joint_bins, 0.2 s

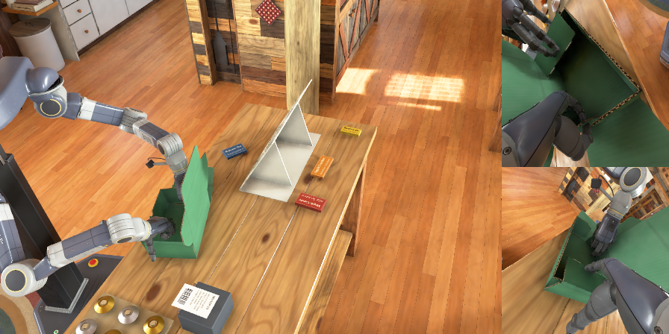R joints 40 52 -62 79 75 -77 -59, 535 -124 77, 13 1 -99, 16 99 3, 96, tips 15 -12 123, 24 105 124, 6 107 125, -10 40 66, -22 39 60. L joints 28 55 -70 75 52 -73 -49, 570 115 33, 24 36 -90, -20 93 31, 26, tips 19 -37 107, 19 -52 106, 4 -105 126, -12 -107 121, -26 -99 105. Torso joints 566. Base. Camera 1070 -938 1169, -19 73 -66, 98 18 -9

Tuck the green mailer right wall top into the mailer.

138 117 130 135 126 135 129 255 128 128 128 128 128 128 128 128 128 128 128 128 128 128 128 128 128 128 128 128 128 128 31 128 128 128 128 128 128 128 128 128 128 128 128 128 128 128 128 128 128 128
